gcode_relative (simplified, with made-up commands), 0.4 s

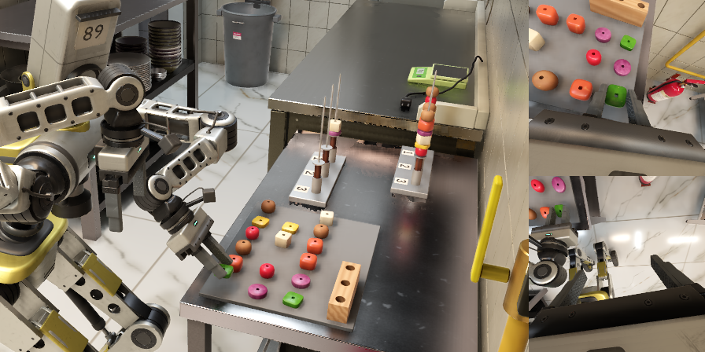R 279 -292 276, 0 0 -100, 0 -100 0, 110. L 412 -132 58, 71 -7 -70, -10 -99 0, 33. Base. Camera 603 -1158 812, -10 88 -46, 99 14 5

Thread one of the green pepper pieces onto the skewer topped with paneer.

T2 G91 G1 X11.5 Y61.7 Z58.4 A0.0 B0.0 C-0.5 S31.2
